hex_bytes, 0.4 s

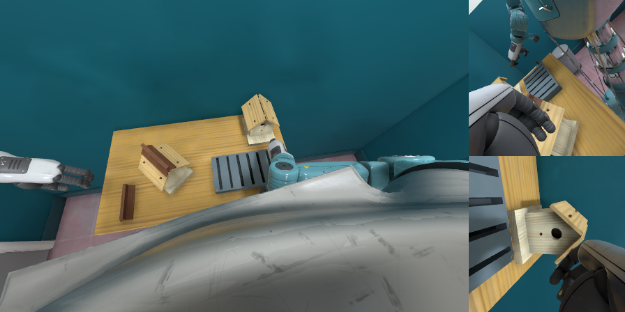R 184 534 263, 60 76 23, -35 -1 94, 31, tips 16 14 110, 16 77 108, 6 44 75. L -409 413 117, 0 100 0, -98 0 -19, 38, tips 15 -20 124, 21 -73 125, 4 -73 125. Base. Camera 651, 0 90 44, 100 0 0

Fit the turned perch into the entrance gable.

86470A8D0824809807D9180E86C7FC80A7AC8048008008008008008008008008009AB800800800800800800800800800800800800
